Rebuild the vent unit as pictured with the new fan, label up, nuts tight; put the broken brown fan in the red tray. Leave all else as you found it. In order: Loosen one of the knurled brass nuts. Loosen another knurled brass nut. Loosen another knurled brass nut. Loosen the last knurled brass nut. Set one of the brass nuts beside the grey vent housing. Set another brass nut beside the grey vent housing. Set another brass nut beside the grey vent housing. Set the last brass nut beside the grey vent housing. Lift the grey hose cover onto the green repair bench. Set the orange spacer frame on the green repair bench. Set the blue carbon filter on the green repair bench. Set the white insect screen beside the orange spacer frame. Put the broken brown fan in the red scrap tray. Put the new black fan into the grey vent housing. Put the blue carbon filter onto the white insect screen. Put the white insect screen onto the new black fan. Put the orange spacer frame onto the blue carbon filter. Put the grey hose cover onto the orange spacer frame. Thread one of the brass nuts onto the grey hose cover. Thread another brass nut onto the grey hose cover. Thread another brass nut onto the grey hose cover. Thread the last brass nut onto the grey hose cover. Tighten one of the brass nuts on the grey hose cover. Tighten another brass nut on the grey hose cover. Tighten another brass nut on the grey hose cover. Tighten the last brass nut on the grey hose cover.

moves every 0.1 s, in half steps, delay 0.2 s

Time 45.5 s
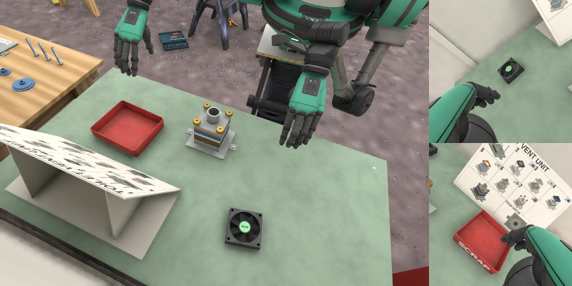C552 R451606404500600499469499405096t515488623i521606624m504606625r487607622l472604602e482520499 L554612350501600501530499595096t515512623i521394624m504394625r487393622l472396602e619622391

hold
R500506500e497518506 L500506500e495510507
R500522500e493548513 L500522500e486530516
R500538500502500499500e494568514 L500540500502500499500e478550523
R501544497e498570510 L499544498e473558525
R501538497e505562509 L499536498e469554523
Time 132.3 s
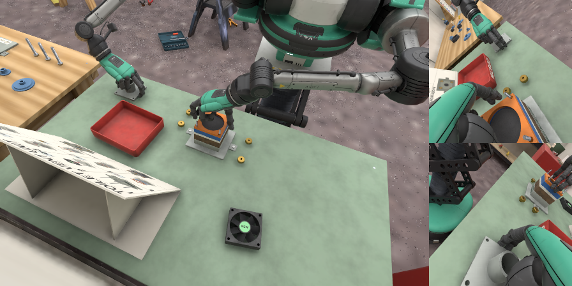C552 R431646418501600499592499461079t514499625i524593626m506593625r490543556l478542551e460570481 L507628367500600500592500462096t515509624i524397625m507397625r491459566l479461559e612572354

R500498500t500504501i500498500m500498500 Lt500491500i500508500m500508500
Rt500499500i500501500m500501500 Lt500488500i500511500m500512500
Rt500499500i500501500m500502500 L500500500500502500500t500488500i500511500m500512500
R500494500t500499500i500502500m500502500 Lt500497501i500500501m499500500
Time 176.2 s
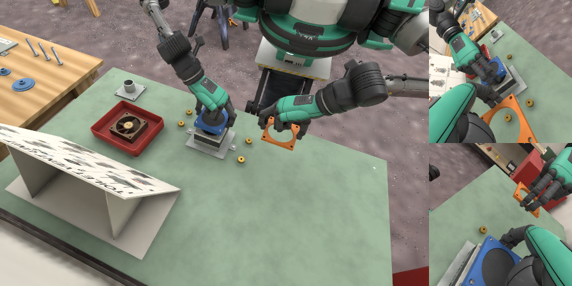C552 R506624367501600497592498460079t515500625i523594626m506594626r490543556l478542551e456577454 L551614349500600500592500462079t515499625i523406626m506406625r490458556l478458551e654574353

R501518502
R501534502
R500534500
R502524499
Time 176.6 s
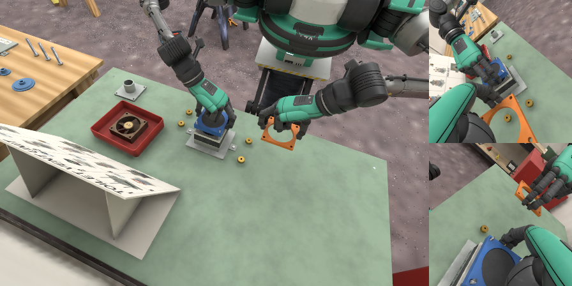C552 R506628367501600497592498460079t515500625i523594626m506594626r490543556l478542551e456577454 L551614349500600500592500461079t515499625i523406626m506406625r490458556l478458551e654574353

R502512499
hold
hold
hold
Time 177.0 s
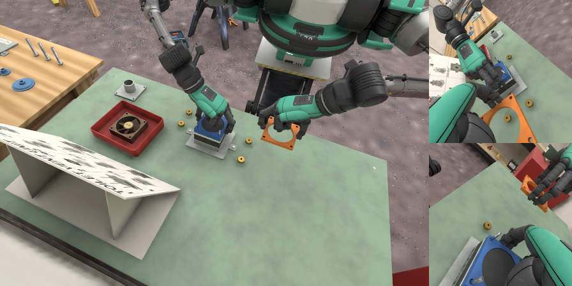C552 R507630366500600497592498460079t515500625i523594626m506594626r490543556l478542551e456578453 L551614349500600500592500461079t515499625i523406626m506406625r490458556l478458551e654574353

R500502500t500511501i500494501m500495500
R500500500t499500500i499500500m500499500
Rt500499500i500501500m500501500
Rt500499500i500502500m500502500
R498496501t500499500i500502500m500502500
R499488503t500498500i500503500m500503500 L498498501
R501468502t500492499i500506500m500508500r500498504l501498502 L491498505t500478500m501510500r500499499
R502452499t500491499i500507499m500509500l500499503 L480500510
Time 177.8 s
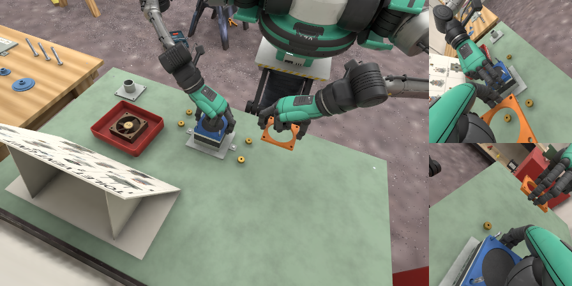C552 R506630366501600497592498460084t515497624i523597626m506597626r490543556l478542551e456578454 L551614349500600500592500461079t515499625i523406626m506406625r490458556l478458551e654574353

R500444500i500506499r500498507l501498506 L469502514
R496448505r500500504 L461502516
R473466521r500500504l500500503 L454500519
R445486537l500500502 L450500521e461492493
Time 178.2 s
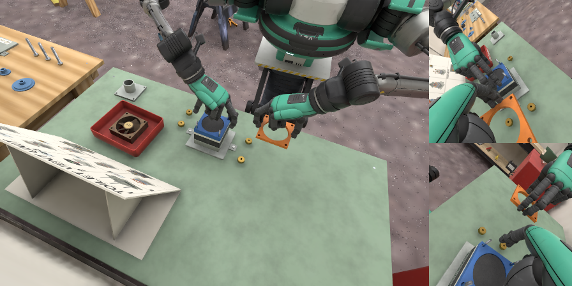C552 R507620367501600497592498460096t515488623i523604625m506606626r490541562l478540556e456576454 L546615351500600500592500461079t514499625i524406626m507405625r490457556l478458551e648574352

R415494557r500500502 L448500525e454490494
R394496573 L446498526e451494496
R387500578r500499501l501500501 L444500527e447498498
R387508578503500501500r500499501 L445502524e448498500
